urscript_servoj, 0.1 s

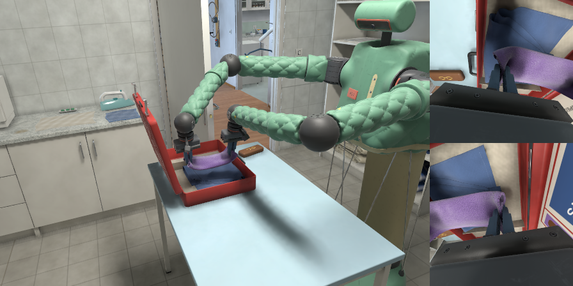R joints 97 33 -113 82 -87 84 -42, 896 -235 153, -7 -22 -97, 100 -1 -7, 7. L joints 87 11 -99 99 82 -68 -1, 682 -234 153, 6 -22 -97, 100 0 6, 8. Torso joints 725. Base. Camera 1218 1010 808, -31 -86 -41, -93 36 -4
servoj([1.6895, 0.5710, -1.9718, 1.4243, -1.5267, 1.4611, -0.7345]) # right
rq_move(238) # right
servoj([1.5235, 0.1845, -1.7258, 1.7231, 1.4259, -1.1918, -0.0090]) # left
rq_move(236) # left
set_torso([0.725])
set_base([0.000, 0.000, 0.0000])

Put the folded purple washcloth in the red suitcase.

servoj([1.6991, 0.6104, -1.9913, 1.4310, -1.5582, 1.4592, -0.7644]) # right
rq_move(241) # right
servoj([1.5097, 0.1250, -1.7142, 1.6639, 1.4289, -1.1726, -0.0077]) # left
rq_move(244) # left
set_base([0.000, 0.000, 0.0006])
